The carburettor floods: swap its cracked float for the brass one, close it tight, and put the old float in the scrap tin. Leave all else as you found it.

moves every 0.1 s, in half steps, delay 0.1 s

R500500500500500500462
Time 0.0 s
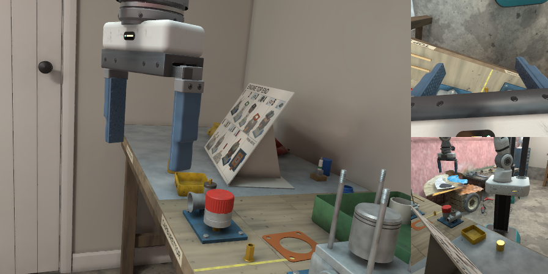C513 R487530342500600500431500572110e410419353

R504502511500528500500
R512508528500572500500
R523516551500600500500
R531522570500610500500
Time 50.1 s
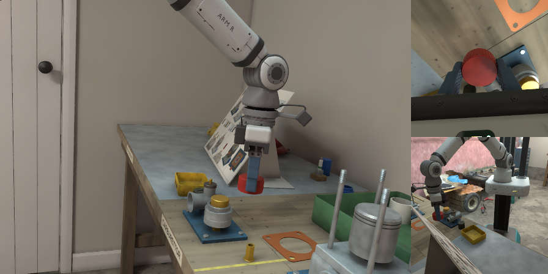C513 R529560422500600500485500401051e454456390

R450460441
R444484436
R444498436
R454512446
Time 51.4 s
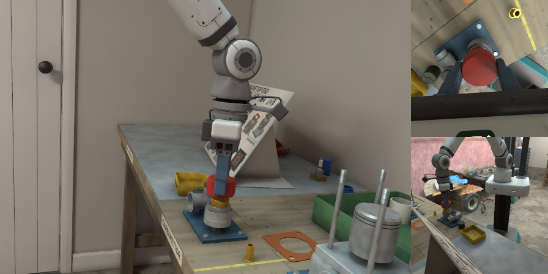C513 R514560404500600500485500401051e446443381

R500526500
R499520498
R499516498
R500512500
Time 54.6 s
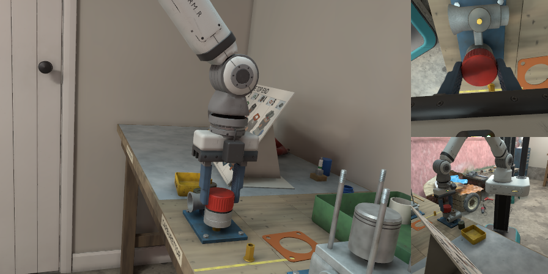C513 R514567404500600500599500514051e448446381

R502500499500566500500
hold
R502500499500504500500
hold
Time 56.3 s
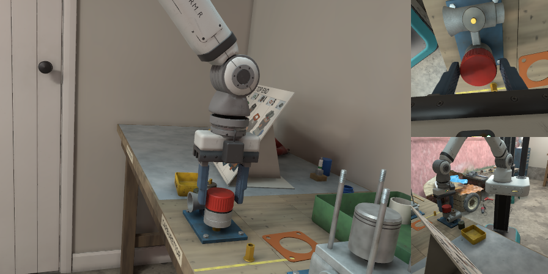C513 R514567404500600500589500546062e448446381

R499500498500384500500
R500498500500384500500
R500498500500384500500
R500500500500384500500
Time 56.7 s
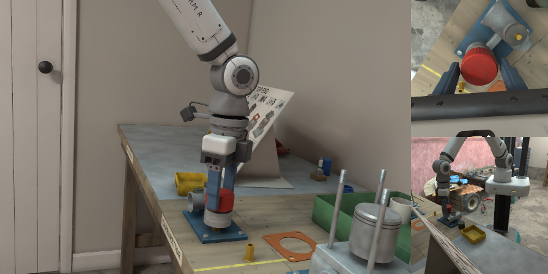C513 R514567404500600500524500597062e448446381

R500500500500384500500
R500500500500386500500
R498498501500386500500
R498498501498384501500
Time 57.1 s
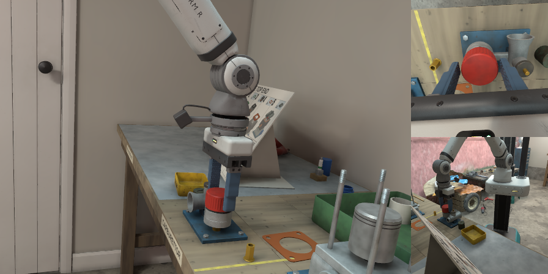C513 R514567404500600500445500583062e448446381

R500500500498384501500
R500500500500384500500
R499500498500384500500
R499498498500384500500
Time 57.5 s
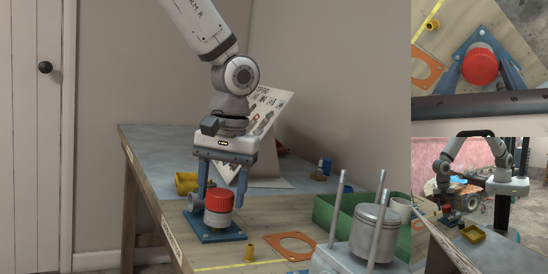C513 R514567404500600500401500514062e448446381

R500500500500386500500
R500500500500386500500
R500500500500384500500
R500498500500384500500
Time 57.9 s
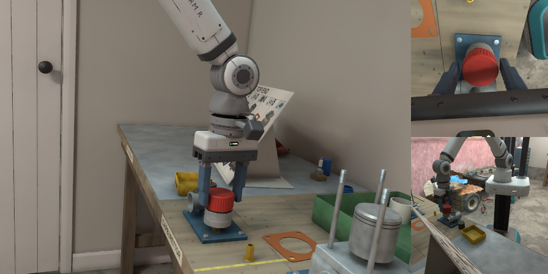C513 R514567404500600500423500436062e448446381

R500498500500392500500
R500500500500432500500
R500500500500474500500
hold
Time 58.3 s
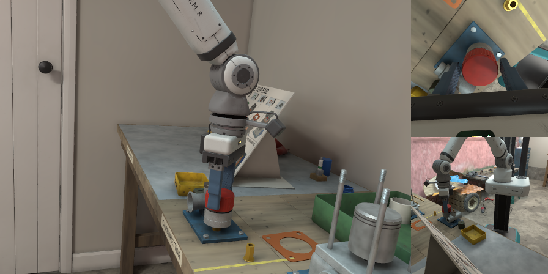C513 R514567404500600500465500406062e448446382

R499498498500500500460
R499500498500500500460
R500500500500500500460
R500500500500500500460
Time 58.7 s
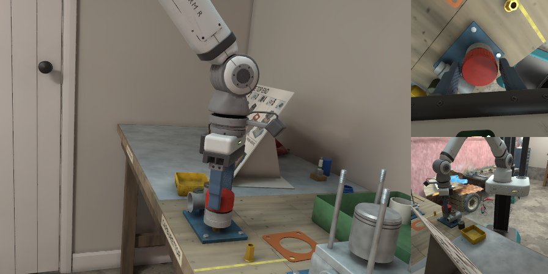C513 R514566404500600500465500406052e448446381

R500500500500500500460
R500500500500500500490
R500500500500508500490
R500500500500548500490
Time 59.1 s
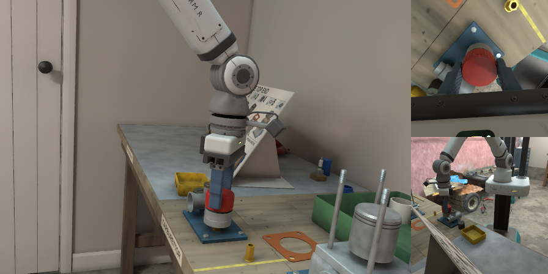C513 R514566404500600500460500408051e448446381

R500500500500590500500
R500500500500610500500
R500500500500614500500
R501500502500616500500
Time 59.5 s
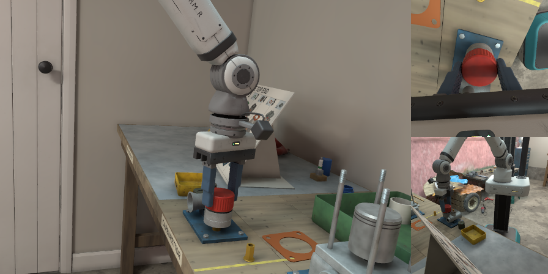C513 R514567404500600500411500454051e448446381

R501500502500616500500
R501500502500616500500
R501500502500616500500
R501500502500616500500
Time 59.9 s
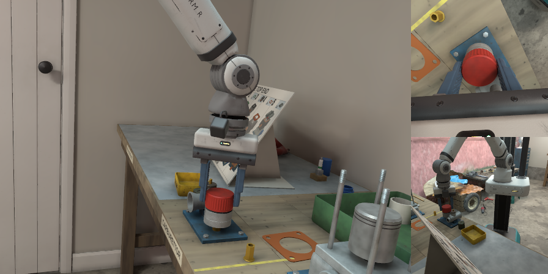C513 R514567404500600500407500536051e448446381

R501500502500616500500
R503500501499614498500
R503500501499614498500
R503500501500616500500
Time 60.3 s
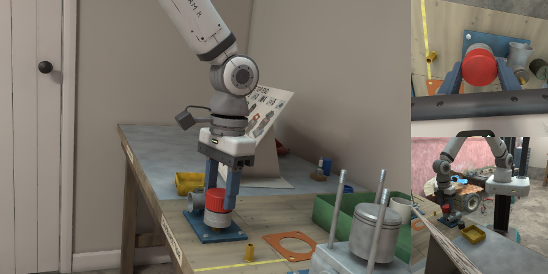C513 R514567404500600500464500593051e448446381

R503500501500616500500
R503500501498616501500
R503500501498616501500
R502500499498616501500
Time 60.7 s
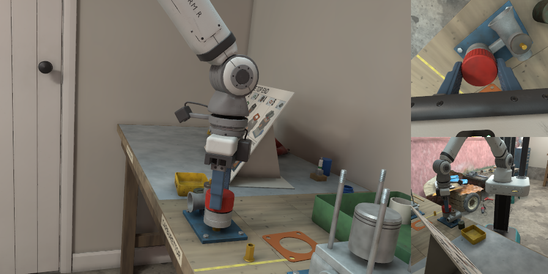C513 R514567404500600501545499589051e448446381

R502500499498616501500
R502500499498614501500
R502500499498614501500
R502500499498616501500
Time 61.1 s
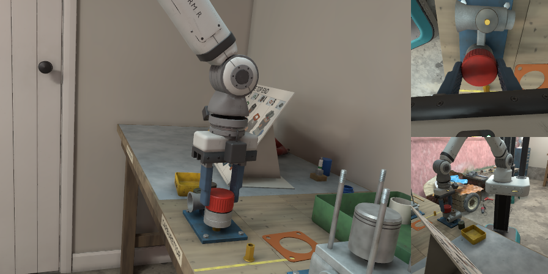C513 R514567404500600501596500526051e448446381

R502500499498608501500
R501500497498570501500
hold
hold
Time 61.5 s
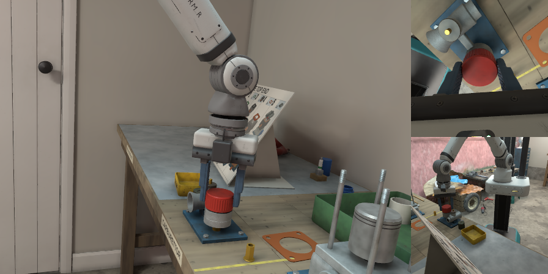C513 R514567404500600500597500475051e448446381

hold
R501500497500500500511
hold
hold
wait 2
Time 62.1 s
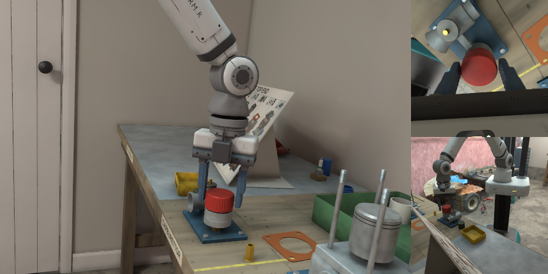C513 R514567404500600500597500475062e448446381

hold
R500498500500474500500
R500498500500430500500
R500500500500398500500
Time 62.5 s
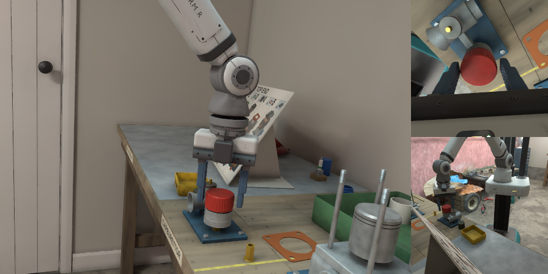C513 R514567404500600500600500497062e448446381

R498500501500386500500
R498500501500384500500
R500498500500384500500
R500500500500384500500
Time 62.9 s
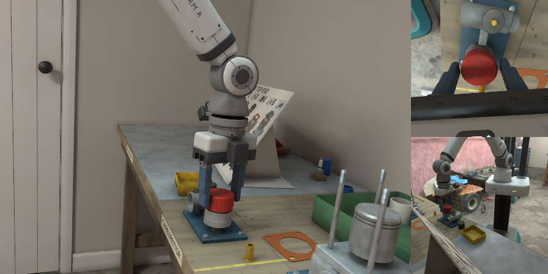C513 R514567404500600500570500572062e448446381

R500500500500384500500
R500500500498386501500
R500500500498386501500
R500500500500384500500
